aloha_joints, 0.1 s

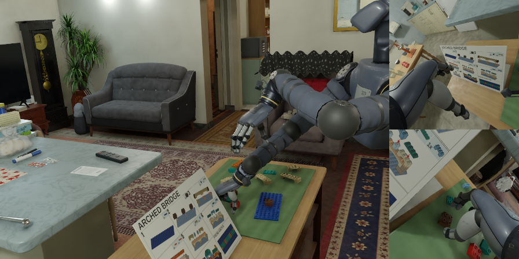R joints 45 12 -69 73 8 -66 70, 626 -32 56, 5 -1 -100, 99 -9 5, 53, tips 15 13 124, 24 80 126, 6 81 125, -10 41 66, -21 39 60. L joints 95 41 -81 118 61 -105 95, 532 162 395, 0 0 -100, -91 -42 0, 96, tips 15 12 123, 21 -106 124, 4 -106 125, -13 -107 122, -28 -104 102. Torso joints 728. Base. Camera 628 1285 792, 7 -96 -29, -100 -5 -6
[1.654, 0.714, -1.418, 2.064, 1.061, -1.827, 1.666, 1.00, 0.015, 0.012, 0.123, 0.021, -0.106, 0.124, 0.004, -0.106, 0.125, -0.013, -0.107, 0.122, -0.028, -0.104, 0.102, 0.791, 0.214, -1.208, 1.267, 0.145, -1.159, 1.217, 0.55, 0.015, 0.013, 0.124, 0.024, 0.080, 0.126, 0.006, 0.081, 0.125, -0.010, 0.041, 0.066, -0.021, 0.039, 0.060, 0.728, 0.000, 0.000, 0.000]

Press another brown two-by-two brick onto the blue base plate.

[1.654, 0.715, -1.418, 2.063, 1.061, -1.826, 1.666, 1.00, 0.015, 0.012, 0.123, 0.021, -0.106, 0.124, 0.004, -0.106, 0.125, -0.013, -0.107, 0.122, -0.028, -0.104, 0.102, 0.789, 0.215, -1.208, 1.271, 0.141, -1.159, 1.221, 0.55, 0.015, 0.013, 0.124, 0.024, 0.080, 0.126, 0.006, 0.081, 0.125, -0.010, 0.041, 0.065, -0.021, 0.039, 0.060, 0.728, 0.000, 0.000, 0.000]
